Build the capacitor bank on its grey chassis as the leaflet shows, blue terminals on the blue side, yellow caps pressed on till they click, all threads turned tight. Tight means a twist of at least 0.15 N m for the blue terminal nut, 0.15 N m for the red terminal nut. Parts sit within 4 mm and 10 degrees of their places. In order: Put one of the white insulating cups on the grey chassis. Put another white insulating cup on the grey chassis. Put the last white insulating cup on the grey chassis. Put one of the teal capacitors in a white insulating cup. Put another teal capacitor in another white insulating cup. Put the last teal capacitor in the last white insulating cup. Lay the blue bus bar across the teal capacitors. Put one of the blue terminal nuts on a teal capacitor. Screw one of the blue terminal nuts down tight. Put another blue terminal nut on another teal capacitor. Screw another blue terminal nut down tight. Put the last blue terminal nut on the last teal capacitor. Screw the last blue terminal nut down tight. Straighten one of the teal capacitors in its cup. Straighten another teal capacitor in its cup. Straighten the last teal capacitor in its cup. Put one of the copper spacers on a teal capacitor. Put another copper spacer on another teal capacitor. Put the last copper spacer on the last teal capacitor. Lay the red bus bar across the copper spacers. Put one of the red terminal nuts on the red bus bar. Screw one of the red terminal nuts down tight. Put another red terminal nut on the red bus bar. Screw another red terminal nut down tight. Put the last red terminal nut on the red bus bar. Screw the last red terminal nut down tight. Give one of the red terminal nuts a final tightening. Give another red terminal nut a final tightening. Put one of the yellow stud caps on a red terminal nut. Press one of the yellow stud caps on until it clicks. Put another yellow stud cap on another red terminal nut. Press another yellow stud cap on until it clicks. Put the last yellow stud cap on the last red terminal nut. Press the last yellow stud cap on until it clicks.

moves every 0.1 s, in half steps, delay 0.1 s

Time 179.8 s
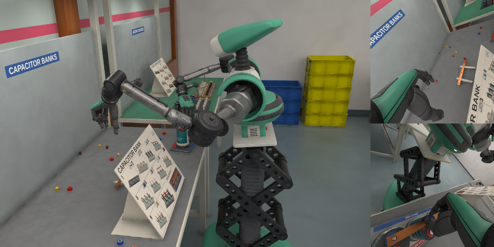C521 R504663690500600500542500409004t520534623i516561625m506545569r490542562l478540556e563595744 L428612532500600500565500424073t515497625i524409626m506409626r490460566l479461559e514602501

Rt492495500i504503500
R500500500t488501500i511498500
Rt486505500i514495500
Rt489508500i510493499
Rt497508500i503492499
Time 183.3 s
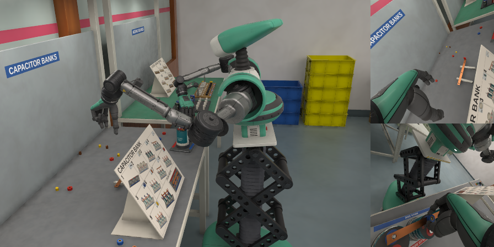C521 R504663690500600500542500409004t514533624i520560625m506545569r490542562l478540556e563595744 L428612532500600500565500424073t515497625i524409626m506409626r490460566l479461559e514602501

hold
Rt500496500i498504500
Rt499493500i498507500
Rt497493500i500506500
Rt492496500i505502500
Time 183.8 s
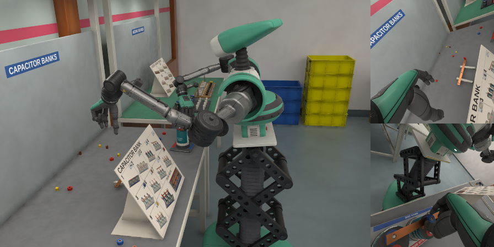C521 R504663690500600500542500409013t517528624i516566625m506545569r490542562l478540556e563595744 L428612532500600500565500424073t515497625i524409626m506409626r490460566l479461559e514602501

R500500500t487502500i511497500
Rt486506500i513494500
Rt491508500i509493500
Rt499509500i502492499
Rt505511499i495489498
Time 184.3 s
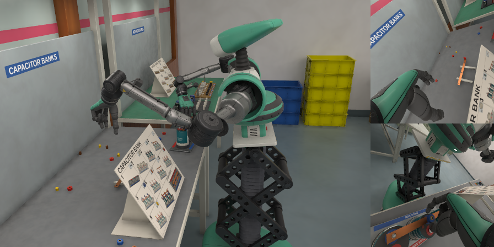C521 R504663690500600500542500409004t502533624i530560625m506545569r490542562l478540556e563595744 L428612532500600500565500424073t515497625i524409626m506409626r490460566l479461559e514602501

Rt509512498i493488497
Rt510507499i495493498
hold
Rt510507498i496494497
Rt510509497i495494496
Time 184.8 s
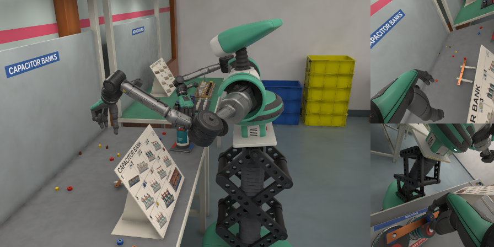C521 R504663690500600500542500409001t506535624i526556625m506545569r490542562l478540556e563595744 L428612532500600500565500424073t515497625i524409626m506409626r490460566l479461559e514602501

Rt511509496i495493496
Rt510510496i495492496
Rt510511496i496491497
Ri496490497
hold
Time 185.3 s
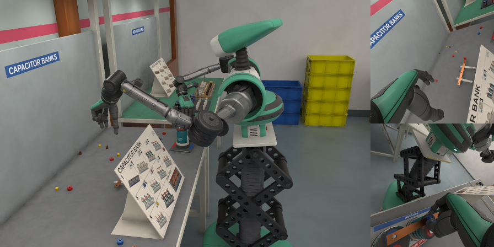C521 R504663690500600500542500409004t516533624i518560625m506545569r490542562l478540556e563595744 L428612532500600500565500424073t515497625i524409626m506409626r490460566l479461559e514602501

Rt500497500i498502500
Rt499493500i499505500
Ri499506500
Rt495496500i504504500
Rt489500500i510499500
